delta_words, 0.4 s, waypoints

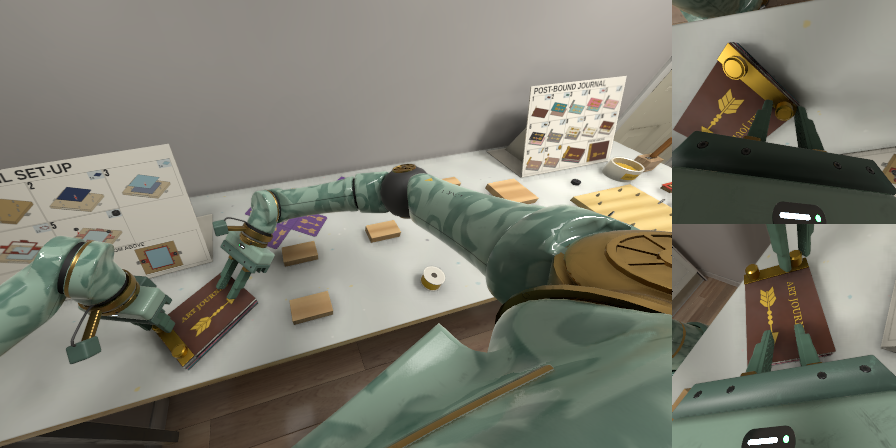R -243 497 264, -48 63 -61, -79 -1 61, 30. L -356 489 181, -1 100 0, -100 -1 9, 32. Base. Head -34 47. Camera 539, 0 73 68, 100 0 0

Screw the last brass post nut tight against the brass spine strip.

R right 1 down 12 near 1 tipaway 1 tipright 1 L left 1 away 1 tipaway 0 close 32 B500500500
